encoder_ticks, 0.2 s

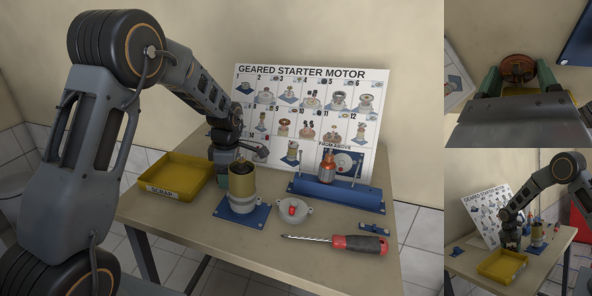R joints 9 30 104 0 47 -110, 509 -73 14, 0 0 -100, -98 -19 0, 65. Torso joints 408. Base. Camera -63 -289 471, 80 32 -51, 34 -94 -6
2153,2385,3229,2047,2581,797,65,408,0,0,2048

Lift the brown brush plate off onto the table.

2152,2389,3229,2047,2577,799,81,408,0,0,2048
